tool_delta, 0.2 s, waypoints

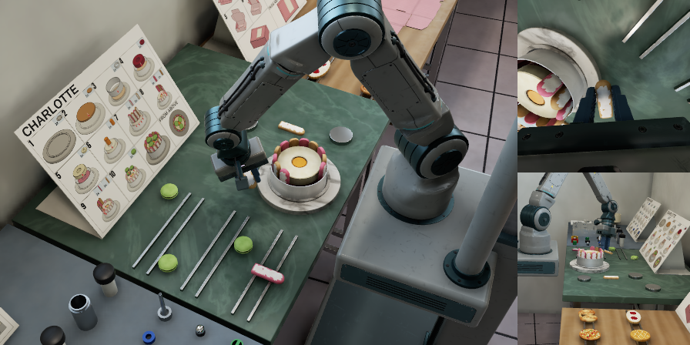R -26 994 887, 21 95 24, -93 28 -25, 23. Base. Camera 1065, 0 74 67, 100 1 0

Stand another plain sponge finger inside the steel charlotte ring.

R506473480521497453499 B500500500
